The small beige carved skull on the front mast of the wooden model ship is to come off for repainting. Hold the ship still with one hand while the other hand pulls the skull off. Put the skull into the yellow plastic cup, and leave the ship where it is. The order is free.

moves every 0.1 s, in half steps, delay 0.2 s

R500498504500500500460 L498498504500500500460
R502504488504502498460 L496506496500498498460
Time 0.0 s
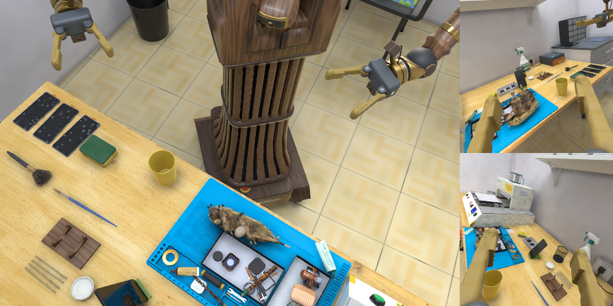C561 R423663400537507407407498463100e428592437 L565677389408507461461493592100e655622453

R507512464510508494460 L490516488502494496460
R516524433520514489466 L479530475502490494460
R525534407527520485500e574486435 L473540465504486492460
R532540391533522483500e603492408 L466550455504482490460
R540546382535524483500e616496402 L462558451504480488470
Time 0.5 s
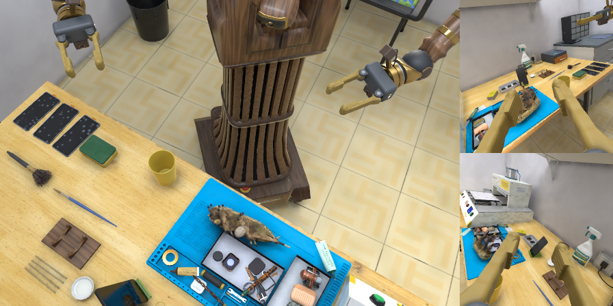C561 R426667388530515406405507470047e433590433 L562682384410510457456493589020e654625450

R546550382537524481500e623496413 L458562448503480486500
R554550386537526481500e624496431 L456564448505480486500
R560550390537526481500e626498443 L456562448505478486500
R566548393537526481500e626504449 L456562448505478486500
R574550397537526481500 L458562446503478486500
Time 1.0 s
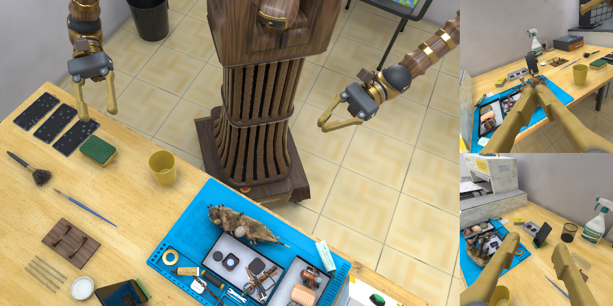C561 R435676366519534408403523489047e454589419 L555694373418519446445494583000e647632438

R580550403537526481500 L458564446503478486500
R589550411537526481500 L458564446503478486500
R597548416537526481500 L458564446503478486500
R605548424537526481500 L460562445503478486500
R610548432537526481500 L460562447503478486500
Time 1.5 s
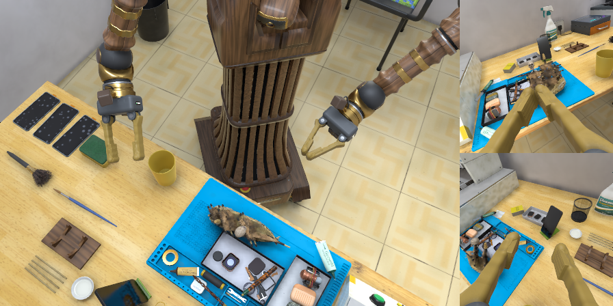C561 R454688344509558419408536516047e476589415 L546709360430529435431498573000e630635424

R614548442537526481500 L460564447505476486500
R618548452537524481500 L460562447505476486500
R625548461537524481500 L460562447503478486500
R627546469537524481500 L462562447504478488500
R629546479537524481500 L466562451504480488500
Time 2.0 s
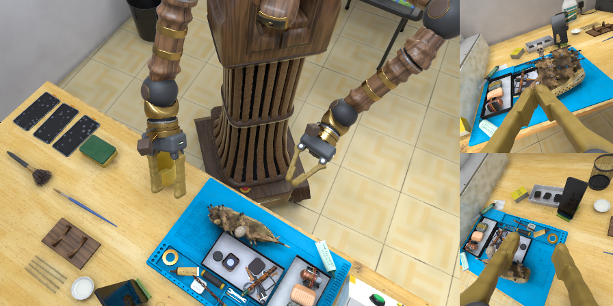C561 R476697333504575434418540540047e486592413 L539721349443537427422502562000e610639415

R630548487535524481500e480560439 L470558455504480488500
R622548491529520485500 L473550463504486490500
R608546496520514489500 L477544469
R586544497 L481536477
R564540498 L485528483500498500500
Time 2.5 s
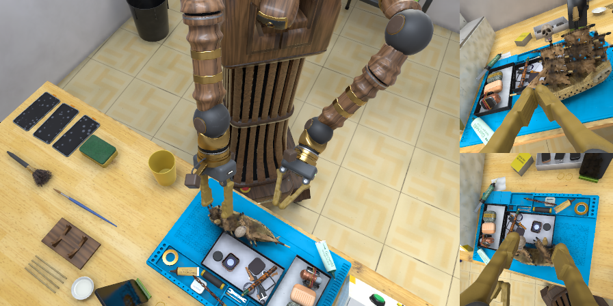C561 R501707329504588452430537561047e488599406 L533733339454543422416507553000e594647411

R540532497502500498500 L490518490
hold
hold
L498498504
hold
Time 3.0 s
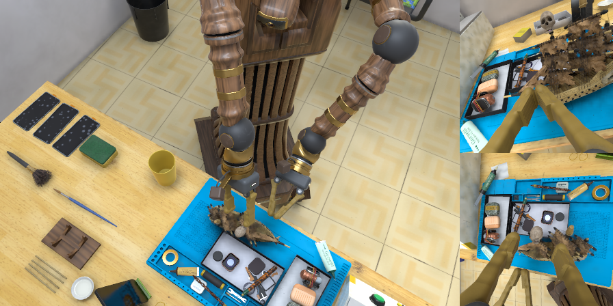C561 R510713328505589454432536563047e493604403 L532737336455543422415507552000e592652411

hold
hold
hold
R500498508 L496494506
hold
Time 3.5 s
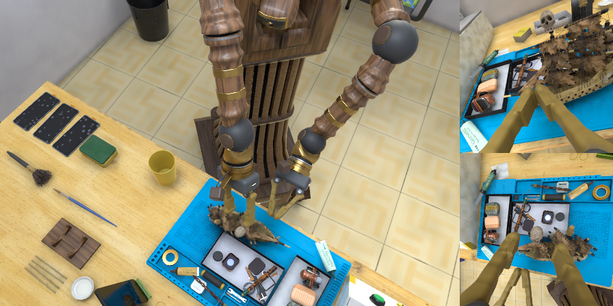C561 R510713328505589454431537563047e493604403 L532737336455543422415507552000e592652411

L496494506
R502498506
R502498506
hold
hold
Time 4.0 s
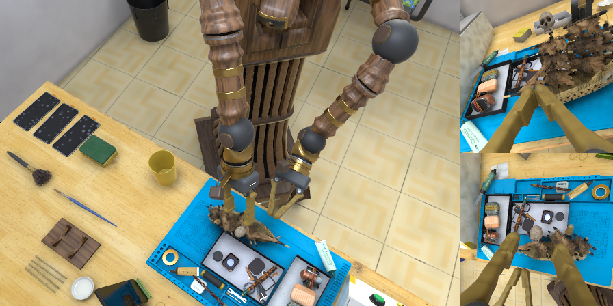C561 R509713328505589454431536563047e493604404 L532737336455543422415507552000e591652411

R502508500 L494502498
R502516496 L490506490
R502528490 L485514483
R501534484498498500500 L483520477
R501538482 L481524477498498500500
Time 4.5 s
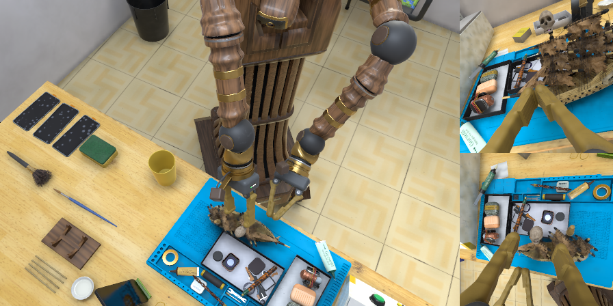C561 R510715327505589454431536563047e493606402 L530739335455543422415507552000e590654411

R503540482 L481526481
R503536486 L484524489
R504532490 L488522494
R504524494 L492518502
R502518496 L496512504
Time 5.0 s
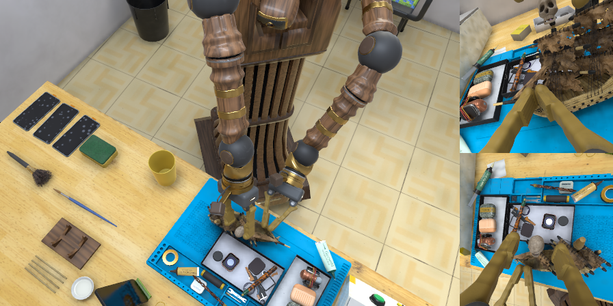C561 R510723323505588454431537562047e494613398 L528744330456543421415507552000e586663412

R502510500 L496508506
hold
L494506508502502500500
hold
R502500504500498500460
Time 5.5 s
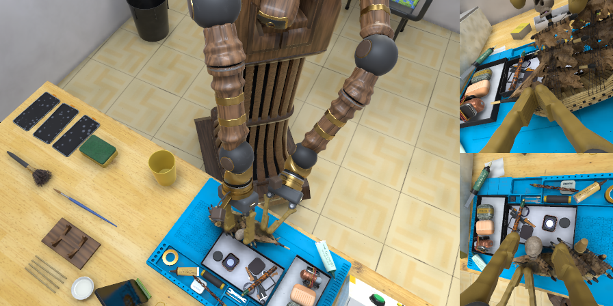C561 R510725322505588454431537562047e495616396 L528746329456542421414508551000e586665412

R502500504500498500460 L494504508
R502500504500498500460
R502500504500500500470
hold
hold
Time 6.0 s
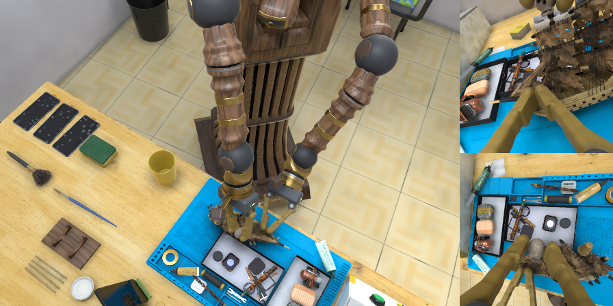C561 R510725321505588454431537562022e494616396 L528746329456542421415507552000e586664412

hold
hold
hold
hold
hold
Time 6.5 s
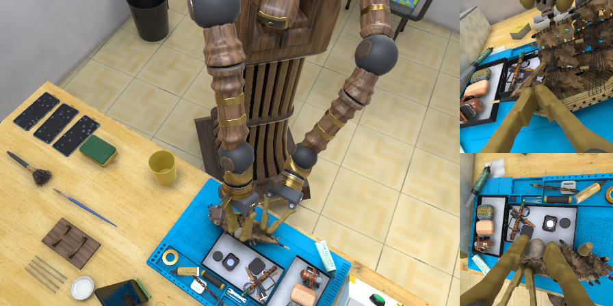C561 R510725321505588454431537562022e494616396 L528746329456542421415507552000e586664412

hold
R500498502
R500496502
R498492500
R496486498
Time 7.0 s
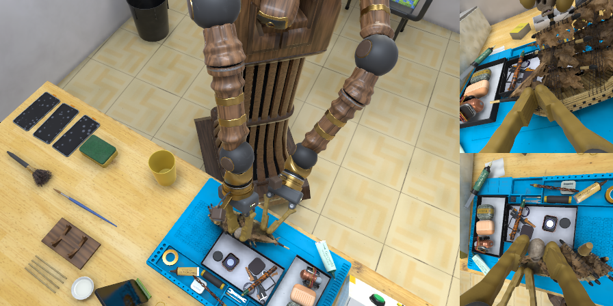C561 R510725321505589454431537562022e494616396 L528746329456542421415507552000e586665412

R494480496
R494480498
R494480496
R494478496
hold
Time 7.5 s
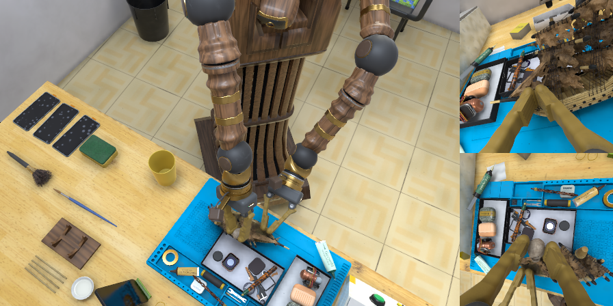C561 R508722320505588454431537562022e491614396 L528746329456542421415507552000e586665412

R500490500
hold
hold
hold
R501482522 L496492510
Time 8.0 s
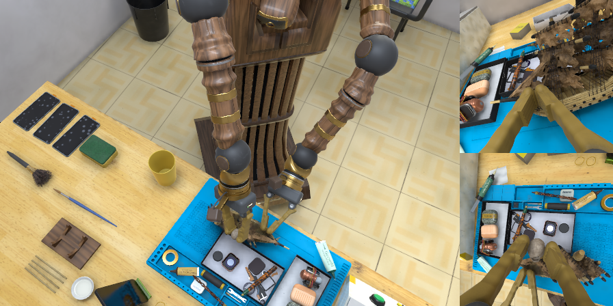C561 R508720319505588454431537562022e489613396 L528746329456542421415507552000e586665412

R498466542 L498480512
R483450571502498502500 L507466524
R463448593504494504500 L517454537
R442458604508490508500 L528454555
R424472609512486510500 L532456565500500500513
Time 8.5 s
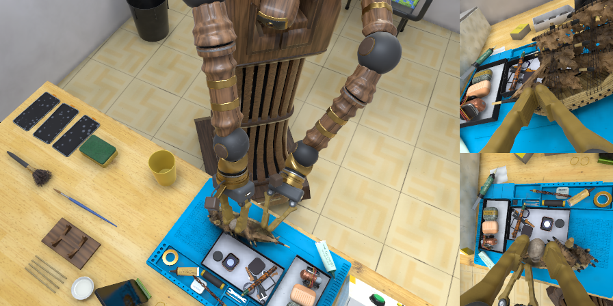C561 R504713329505589454430536562022e490604403 L529741333456543421415507552000e588659412

R412484607516484511500e444486504 L537458569e548460500
R406492606516484511500e412478511 L535458569500500500540
R402498604516484511500 L532458565500500500534
R398504600516484511500 L530462557498500500540e522466503
R394510598517484513500 L522468545500500500538e510468504
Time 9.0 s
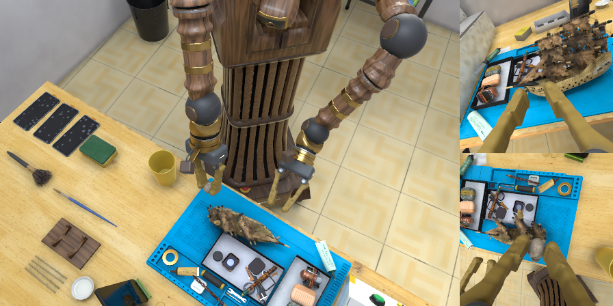C561 R486710350503593464421524557022e479593411 L537733346456543421415507552052e596646412

R398520598517484513500 L517476535e498478502
R402532596517484513500 L509484522e500490502
R407546592515484513500 Le500502500
R423558577512486510500
R440566560508490508500
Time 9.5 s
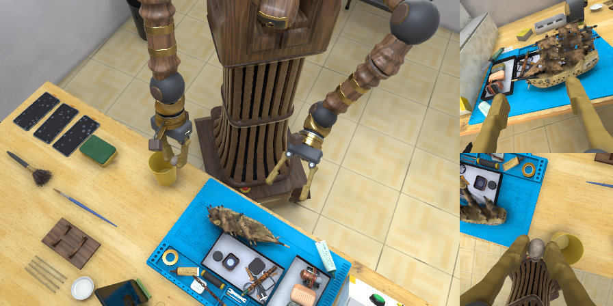C561 R465715368498597474414511549022e468590414 L540729351456543421415508552079e596639413

R464566541
R479558527
R491540516
hold
R500508506
